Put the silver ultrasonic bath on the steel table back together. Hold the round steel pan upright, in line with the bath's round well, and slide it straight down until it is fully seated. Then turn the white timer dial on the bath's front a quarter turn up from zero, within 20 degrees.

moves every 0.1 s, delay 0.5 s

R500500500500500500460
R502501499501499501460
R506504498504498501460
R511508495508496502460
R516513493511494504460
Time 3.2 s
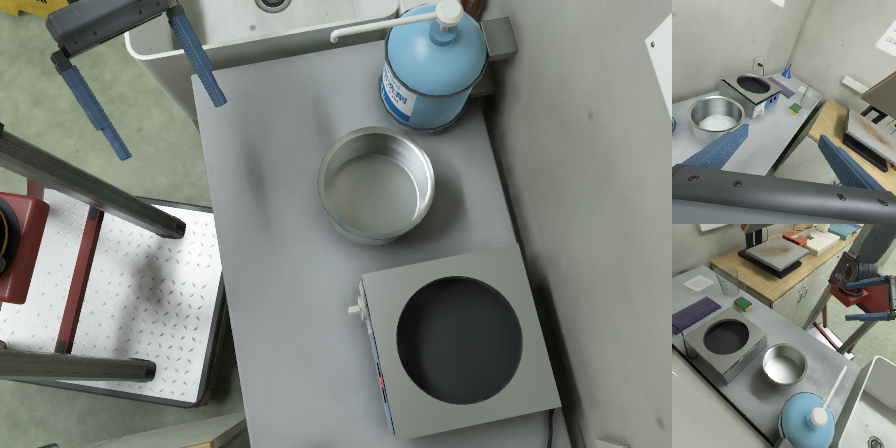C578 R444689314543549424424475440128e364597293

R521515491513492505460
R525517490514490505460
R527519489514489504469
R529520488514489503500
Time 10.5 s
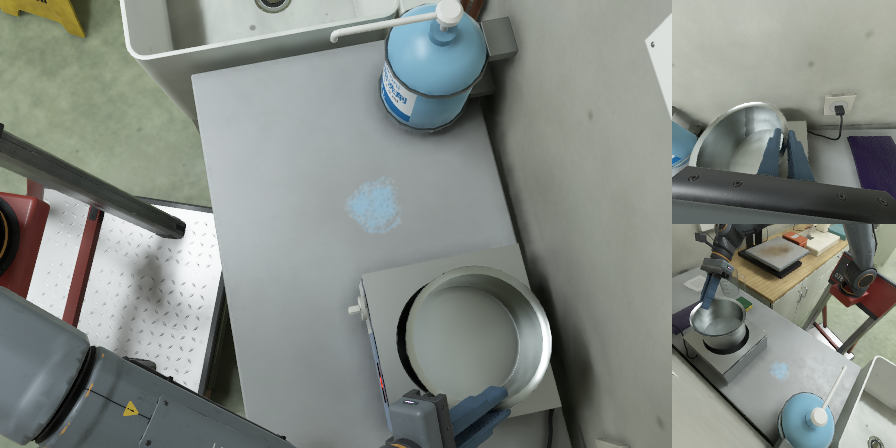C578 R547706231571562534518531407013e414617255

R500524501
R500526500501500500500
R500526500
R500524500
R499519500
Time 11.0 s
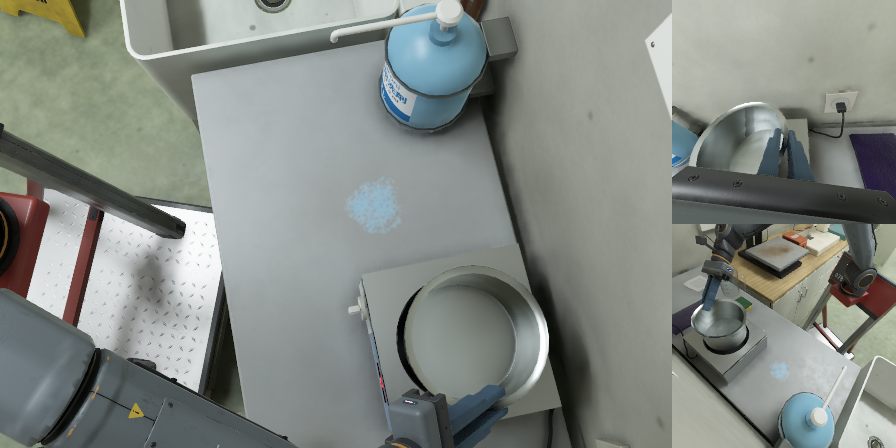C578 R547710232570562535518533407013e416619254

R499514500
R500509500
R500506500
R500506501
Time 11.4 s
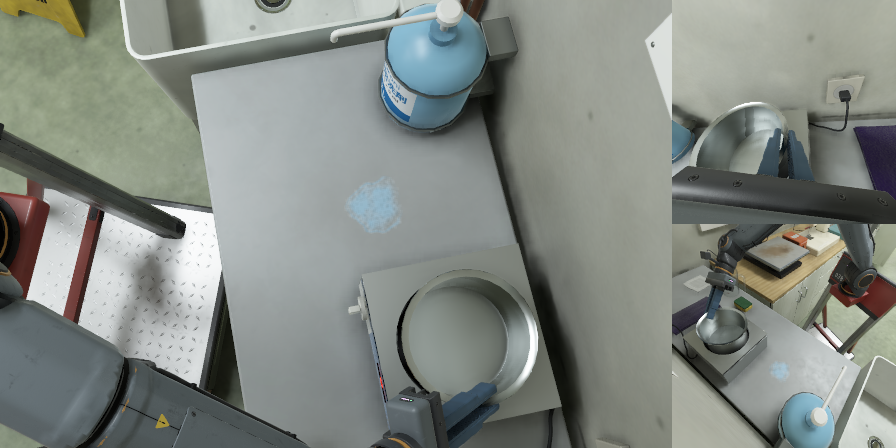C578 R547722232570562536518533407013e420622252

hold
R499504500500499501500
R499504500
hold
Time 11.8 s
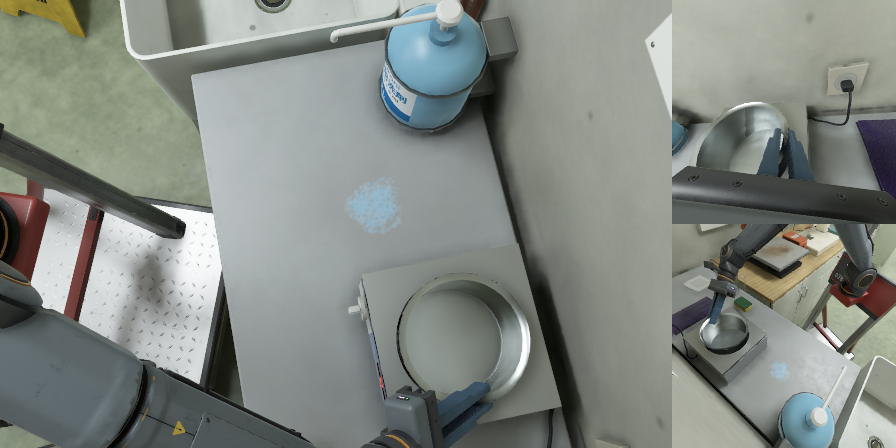C578 R547727232570562536517533407013e421624251

R500504501499500501510
R500502501500500501509
R500501500500500501513
R500500500
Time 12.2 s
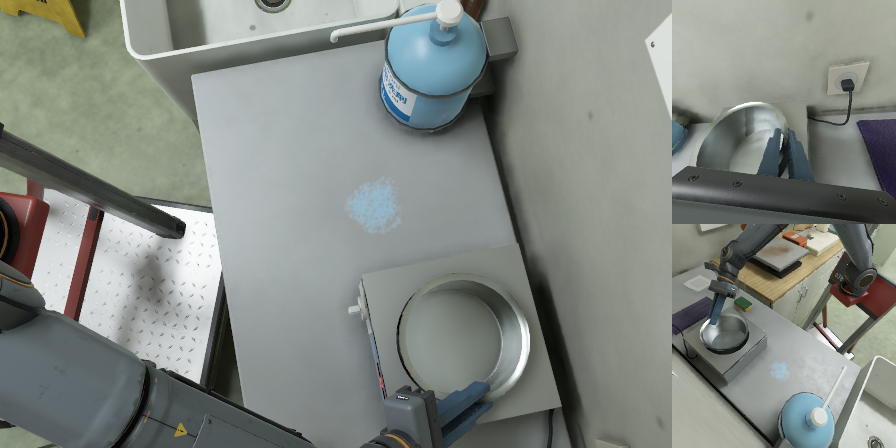C578 R547728232570561536518534408013e422625250

hold
hold
hold
hold
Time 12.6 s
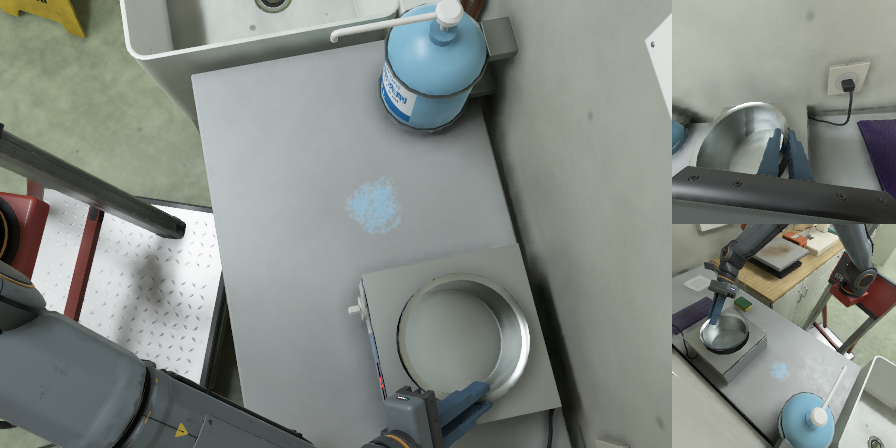C578 R547728232570561536518534408023e422625251

hold
R496494497500500500507
R492486494
R484477490
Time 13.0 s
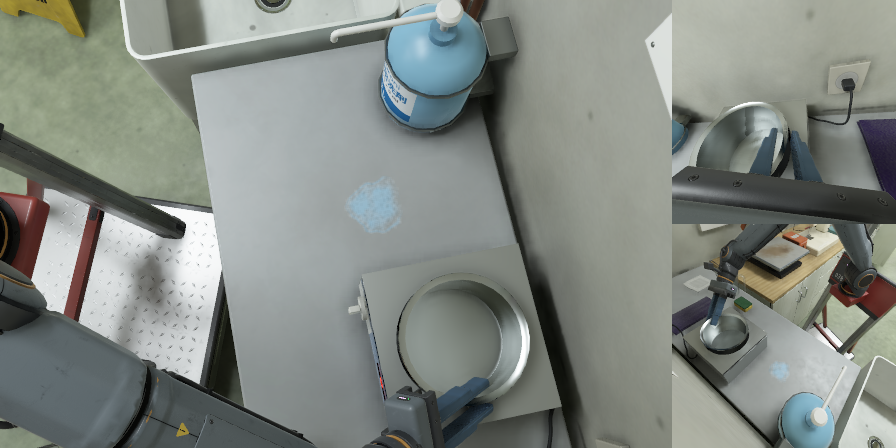C578 R547728232570562536518534408026e422625251

R476473489
R464479495499501498500
R457491505498501497500
R452498511498501497500
R452503513499500498500
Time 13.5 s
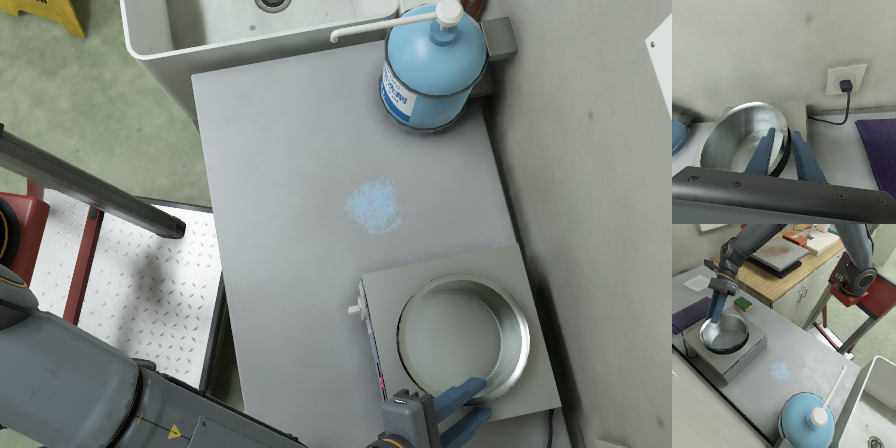C578 R544724230570562536518534408033e418621251

R451505514499500498500
R454506516498501497504
R457510520497501496500
R462517524497501496500
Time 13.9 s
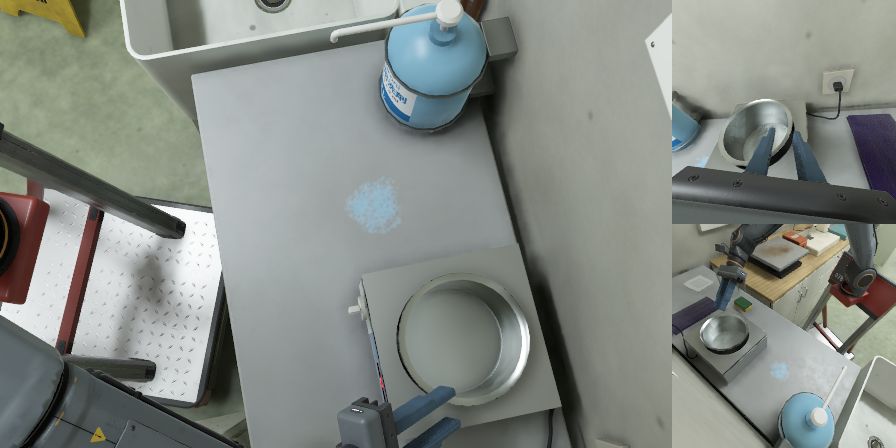C578 R528717230572560534518531407033e404611256

R471523529497502495500
R480528533496502494500
R489531534496502493500
R494532532496502493500
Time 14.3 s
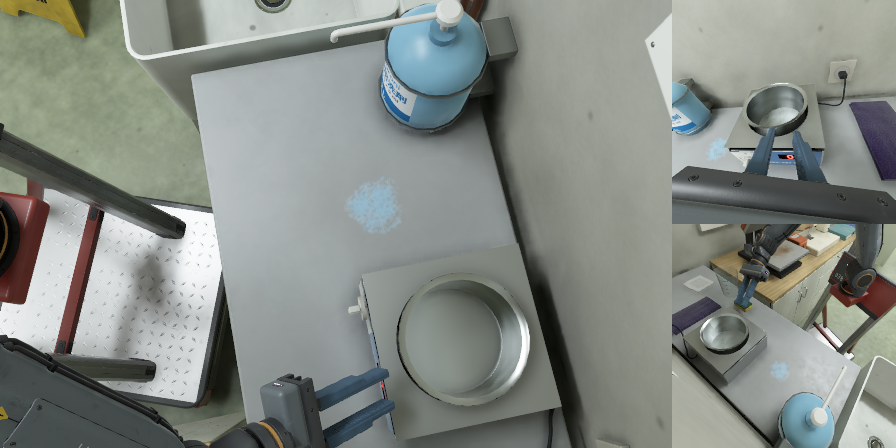C578 R507719237576557531517527405033e391604263

R499531526496502493500
R502527518496502493500
R504521511496502494500
R504514506497501495500
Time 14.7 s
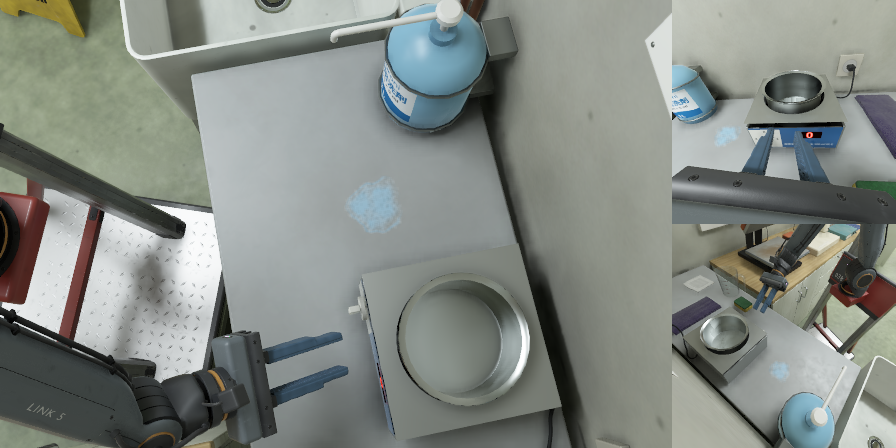C578 R495729250582552525516521404037e392604265

R502508503
R501504502
hold
hold
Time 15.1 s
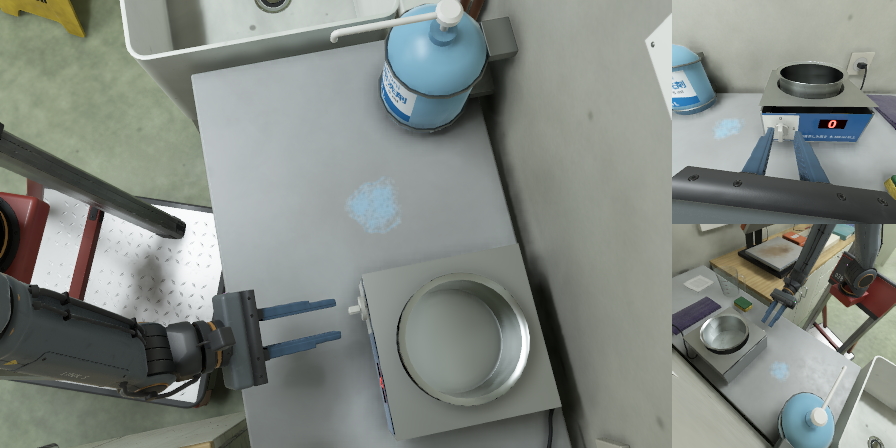C578 R495742260587545519515513402037e406611262

hold
R506503501
R512506503
R513507504
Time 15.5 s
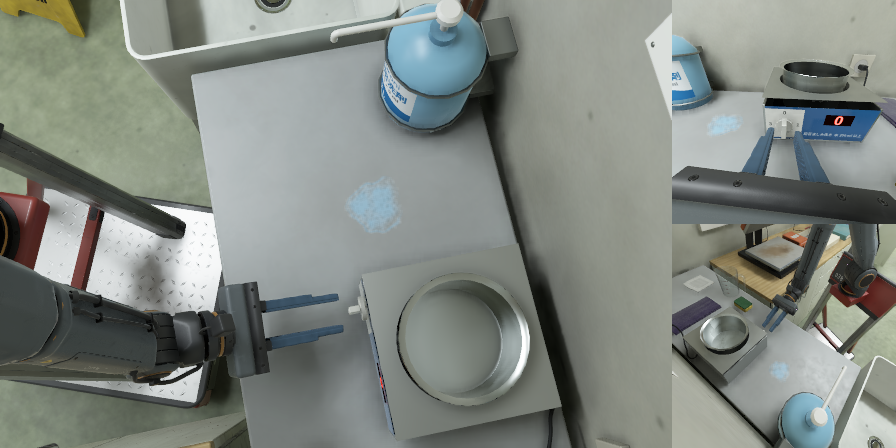C578 R496746261589542518515510402037e410613261

R512506503
R508504502
R502502501
hold
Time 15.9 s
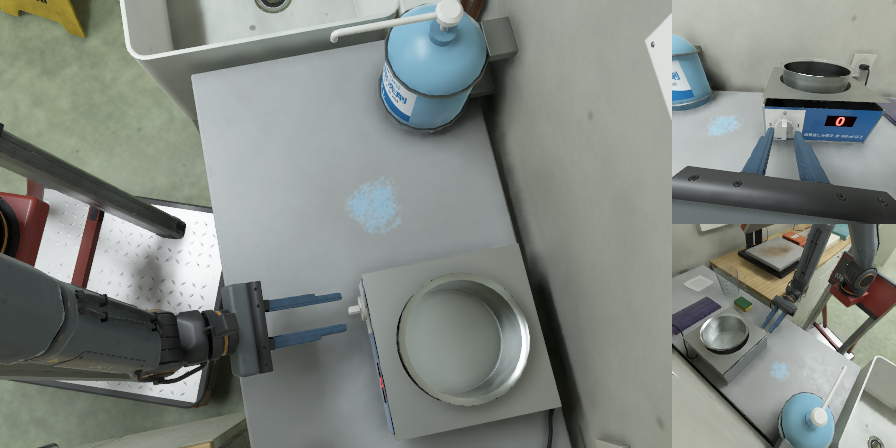C578 R498747262589543518515510402037e412614261

R500500500500501500464
hold
hold
hold
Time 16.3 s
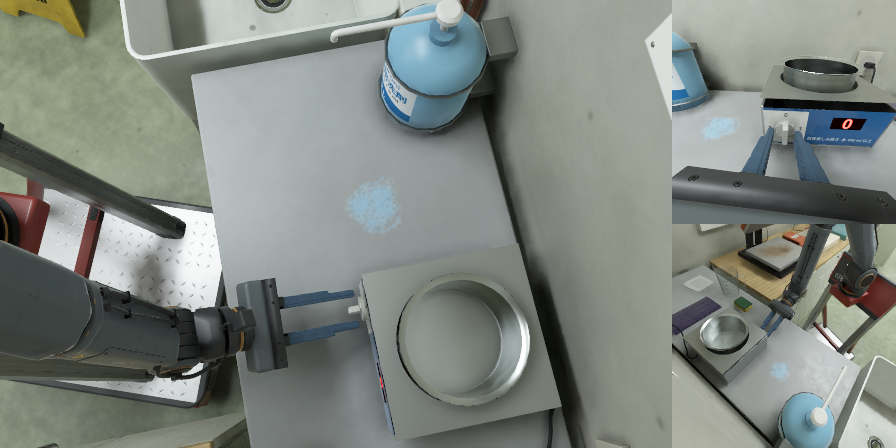C578 R502749263589543518515510402037e415616261

hold
hold
hold
hold
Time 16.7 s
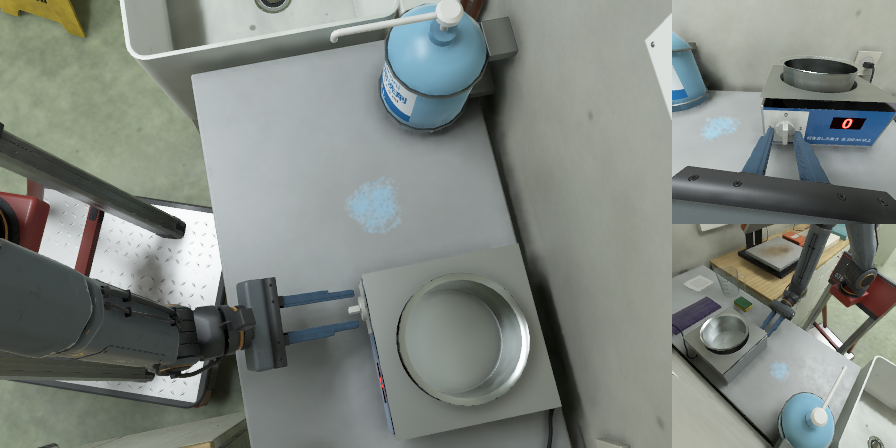C578 R502749263589543517514510402018e415616261

R500500501509504501500
R500500501520510504500
R500500501530516506500
R500500500538521508500
R500500500544523509500
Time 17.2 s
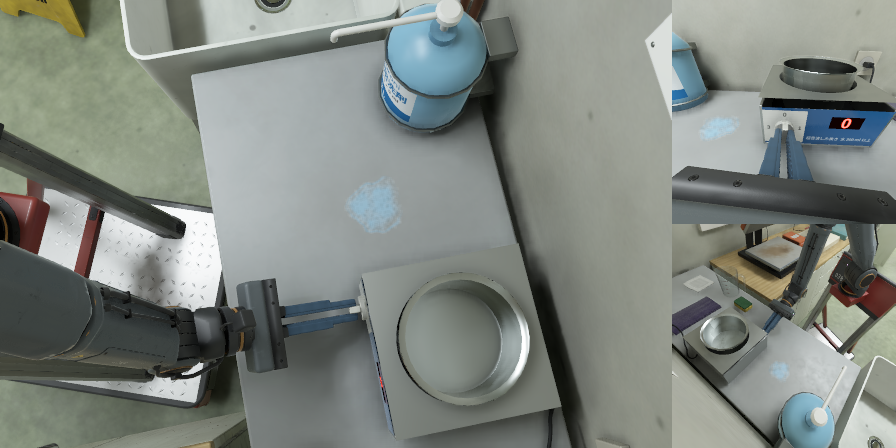C578 R502749263589543517514510402010e415616261

R500500500545524510500
R500500500544524510500
R500501500542523510500
R500501500534518508500
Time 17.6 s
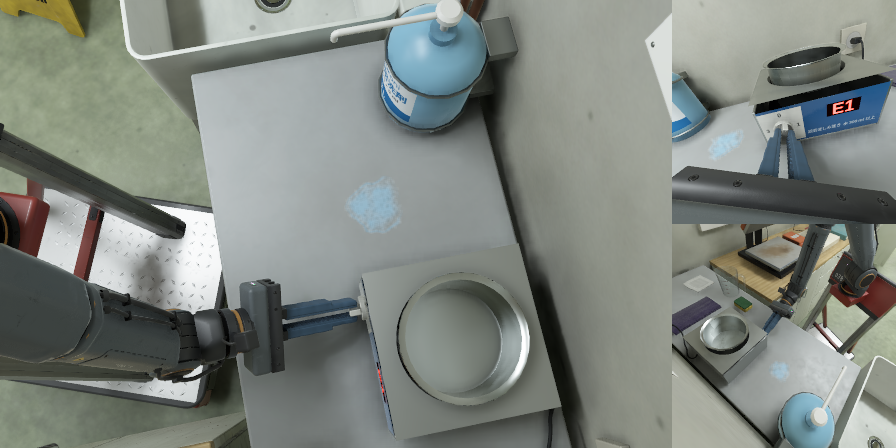C578 R502749263588543519495549413013e415616261

R500501499525513507500
R499501499513508505500
R499501499504504504500
hold
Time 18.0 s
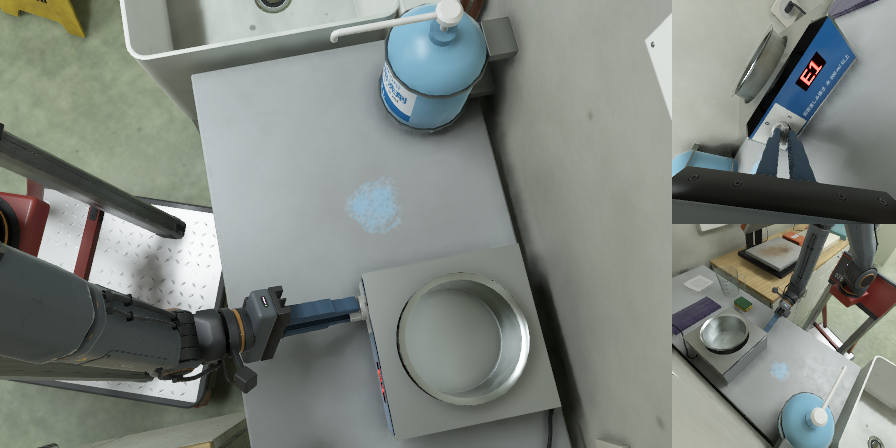C578 R502749263589541519466588467015e416617260

hold
R498501499500502502510
R498500498500502502509
hold
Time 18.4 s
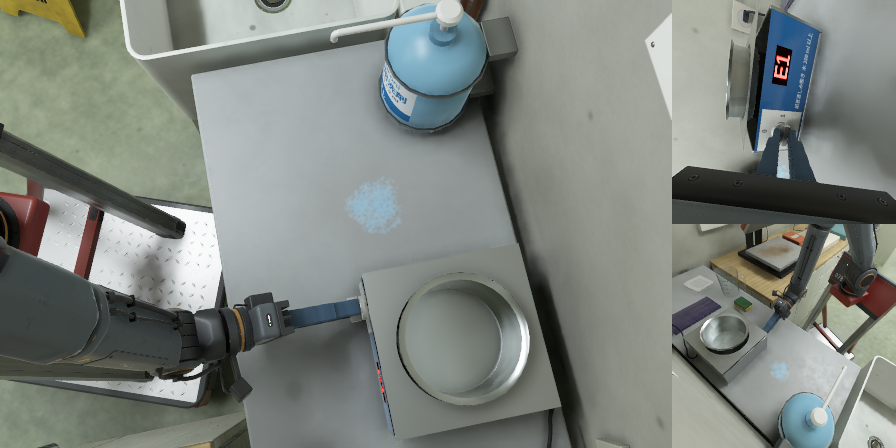C578 R502749263589540519460591492014e417617260

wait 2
R499500500
R494498499
R488494497499501501537
R480490491499500505500
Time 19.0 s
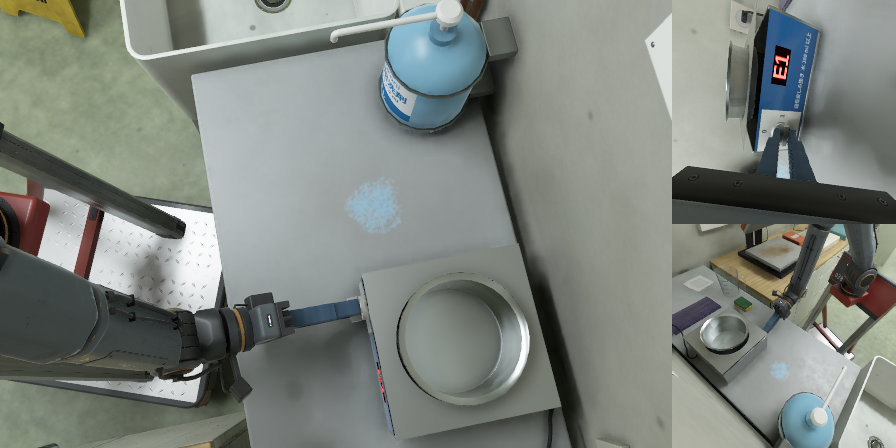C578 R502749263589541519460591493024e416617260

R475487485498500509500
R475487481497500512500
R479490481497500514500
R485492484498500511500
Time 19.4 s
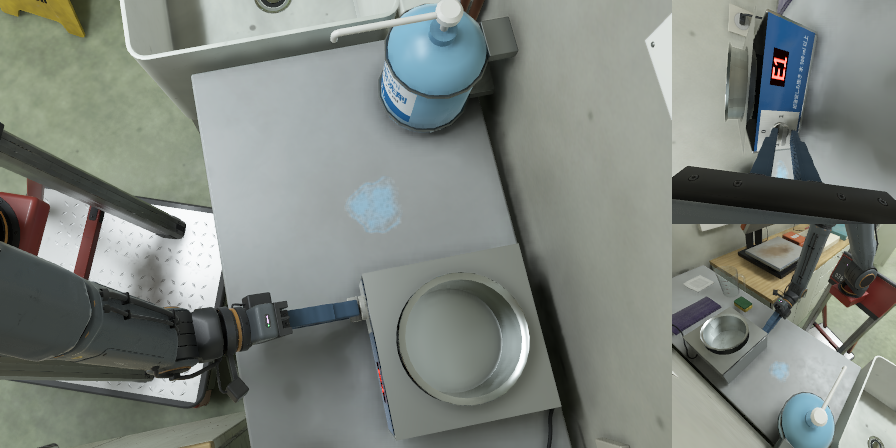C578 R500748262589542517458591493023e413615261

R490494490499500507500
R495498495499500504500
R498499498
hold
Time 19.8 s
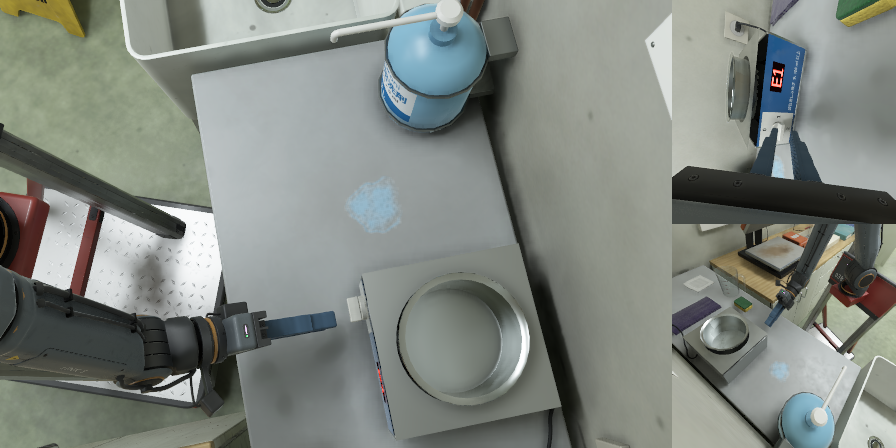C578 R490743256582555516446584490034e395605266

R500499500
hold
hold
hold
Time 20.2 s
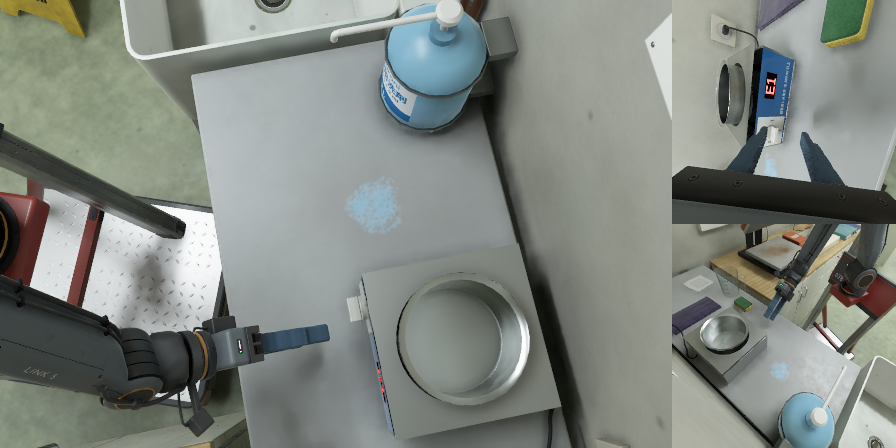C578 R486741252577563515438578489060e390603268

hold
hold
hold
hold
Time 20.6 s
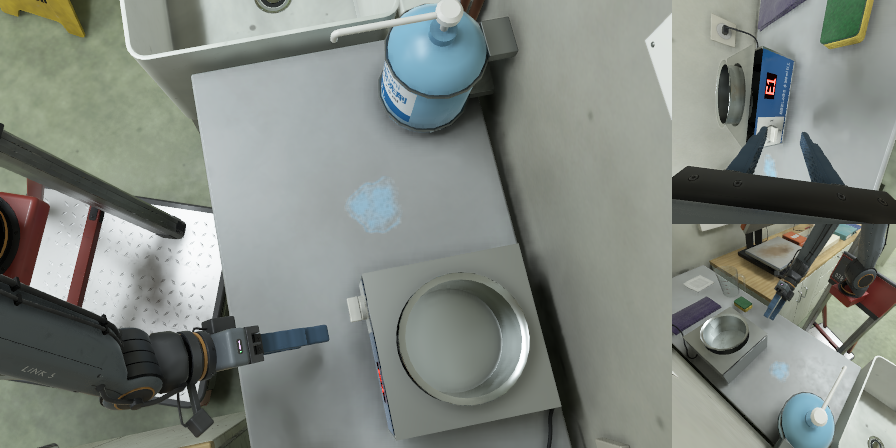C578 R486741252576563515438578489060e390603268

hold
hold
hold
hold
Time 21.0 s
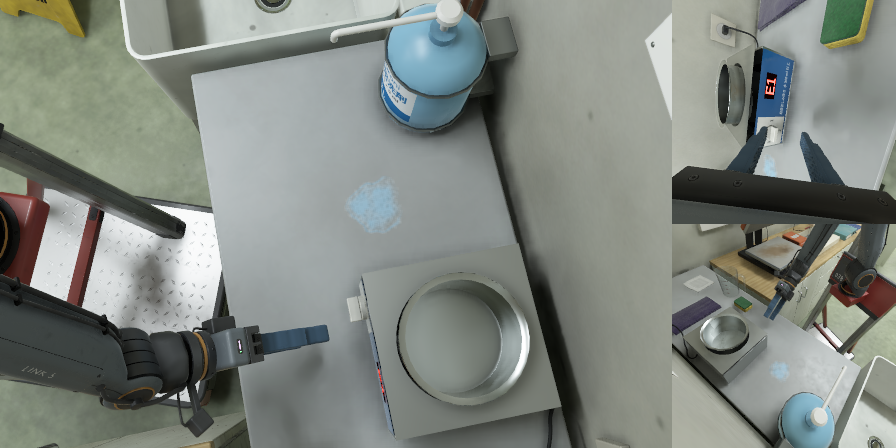C578 R486741252576563515438578489060e390603268

hold
hold
hold
hold
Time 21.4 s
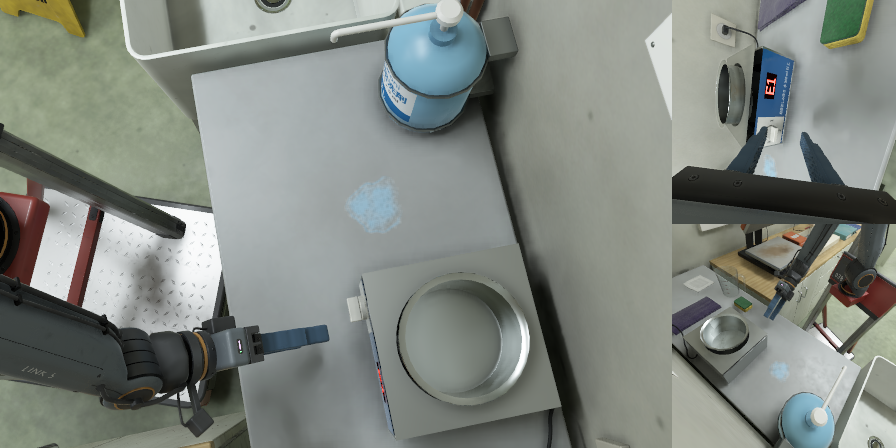C578 R486741252576563515438578489060e390603268

done
